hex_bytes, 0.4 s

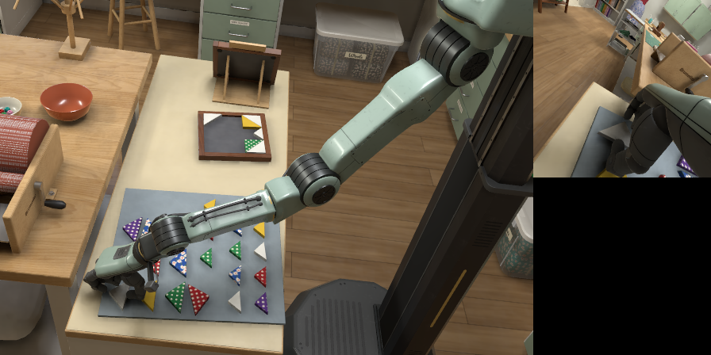R -211 1154 779, 1 100 0, -99 1 16, 28, tips 22 23 129, 22 89 130, 8 52 89, -13 48 80. Base. Camera 1169, 9 68 73, 99 -13 0

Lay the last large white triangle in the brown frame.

8007FF837800800800C2F7F38058018007F4800800800800800800800800800800
